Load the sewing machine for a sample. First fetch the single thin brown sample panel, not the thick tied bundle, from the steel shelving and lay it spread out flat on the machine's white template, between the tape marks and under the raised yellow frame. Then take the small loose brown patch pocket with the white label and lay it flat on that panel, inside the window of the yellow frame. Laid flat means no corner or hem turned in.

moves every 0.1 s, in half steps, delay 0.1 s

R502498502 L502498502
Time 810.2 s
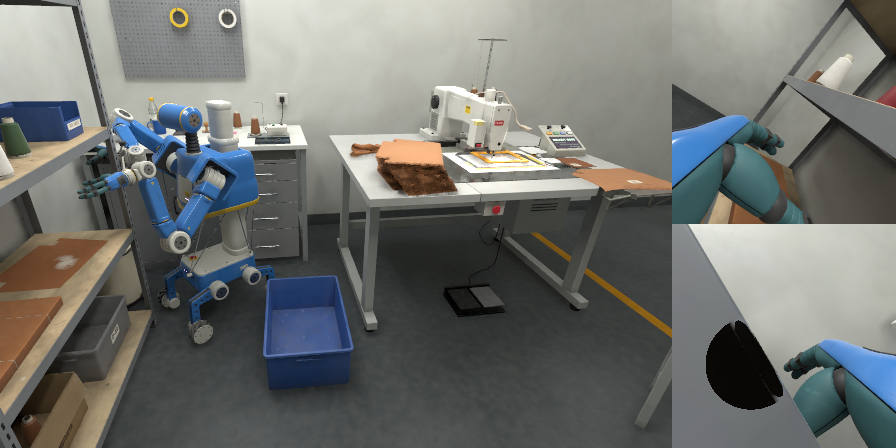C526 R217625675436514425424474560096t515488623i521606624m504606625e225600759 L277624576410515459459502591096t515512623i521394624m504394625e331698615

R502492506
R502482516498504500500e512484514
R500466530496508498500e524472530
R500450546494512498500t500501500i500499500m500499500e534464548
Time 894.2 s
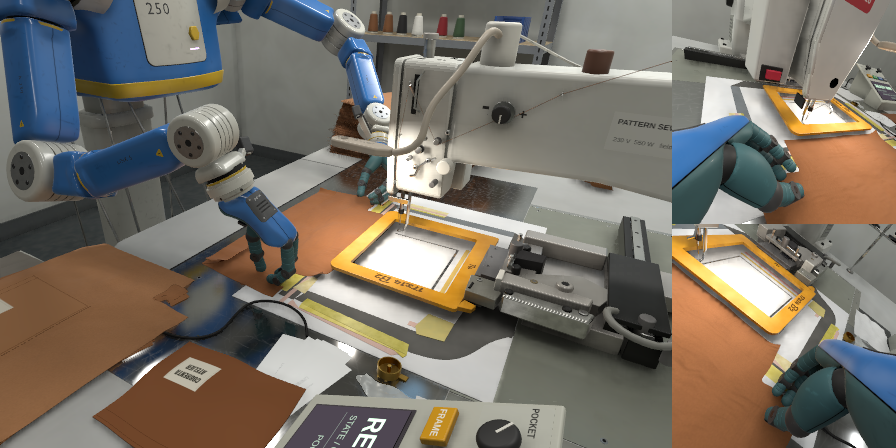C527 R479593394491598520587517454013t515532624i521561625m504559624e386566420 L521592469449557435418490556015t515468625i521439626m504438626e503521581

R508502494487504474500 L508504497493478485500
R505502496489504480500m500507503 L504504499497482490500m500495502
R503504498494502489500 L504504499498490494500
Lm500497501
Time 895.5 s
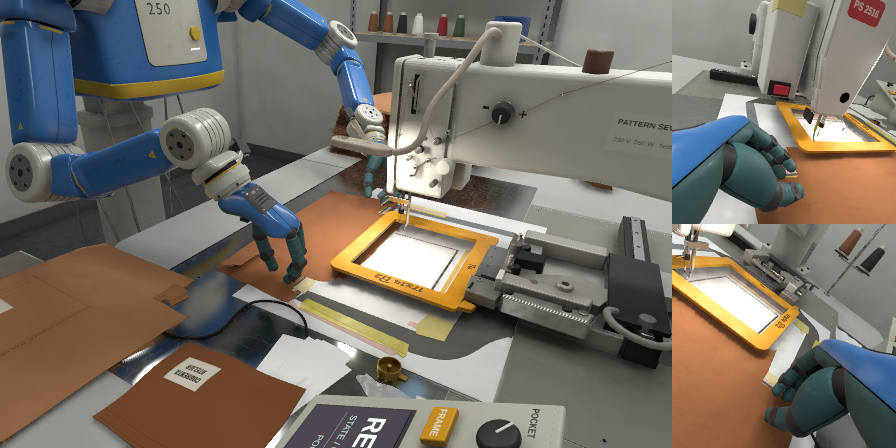C527 R482589395508599514587500451016t515532624i521561625m504566628e381569426 L522589465464558427410500544015t515468625i521439626m504436627e501524583

R479486616520500489500m500496498e465518553 L430486425511500494500m500502499e539484433
R480490623521500488500e456514548 L427490418511500494500e536492420
R480492623523500487500m500499499e450508534 L427492418511500494500e531498414
R480494623523500487500e450504534 L427490418511500494500
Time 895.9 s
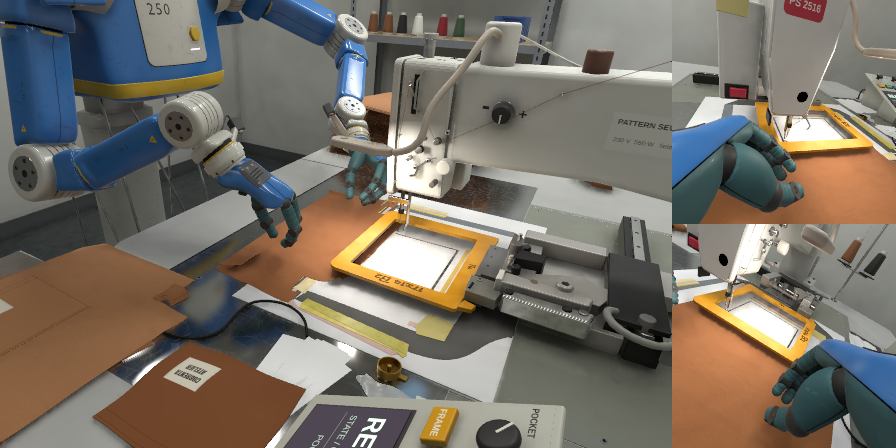C527 R479586418515595526587500451014t515532624i521561625m504562626e374572435 L510586452467564431410500544014t515468625i521439626m504439626e508522569

R479498619521500488500e450500527 L429494421512500496500
R482504609520500489500e454498526 L434500427512500496500
R485516581515498493500e463498524 L452514446
R490530546509498495500e475500520 L474530470503500498500
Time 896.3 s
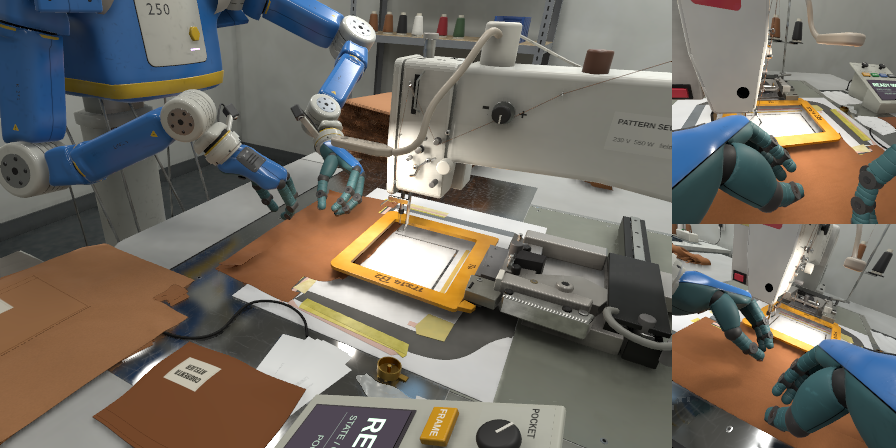C527 R476587440522590538587499451014t515532624i521561625m504562625e365572441 L497586437469570436410500544014t515468625i521439626m504439626e510524552

R494534518e482498512 L491536492
R489530509 L498528501
R480518511 L498516501
R473510514
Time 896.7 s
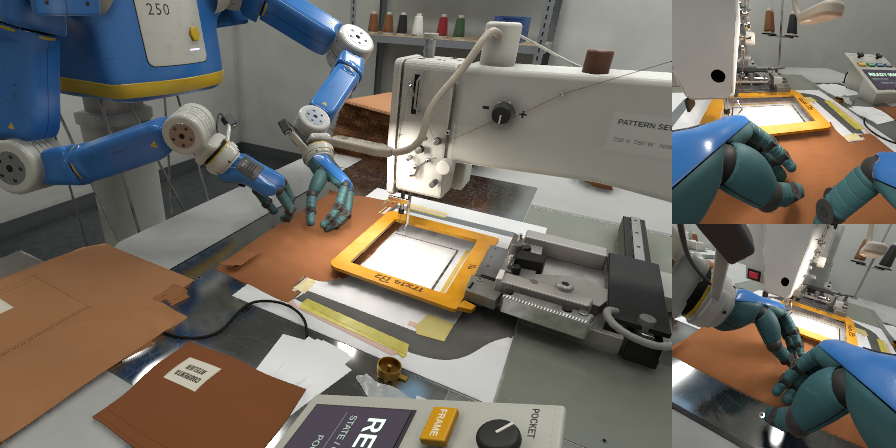C527 R474593445523588541587500452014t515532624i521561625m504562625e360571444 L495592434469571436410500544014t515468625i521439626m504440625e508528550

R467504516
R461504518501500502500m500498500 Lm500498501
R458504521
R457504524 Lm500498501
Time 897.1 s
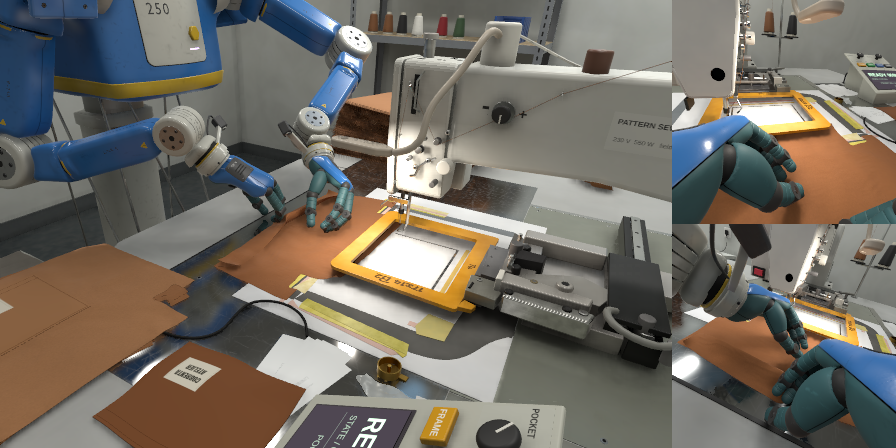C527 R468593448523588541587499451014t515532624i521561625m504562625e353569447 L495592435469571436410501544014t515468625i521439626m504440625e507528550

R457502524
R459502522m499500501
R464504519 Lm500497502
R471504515
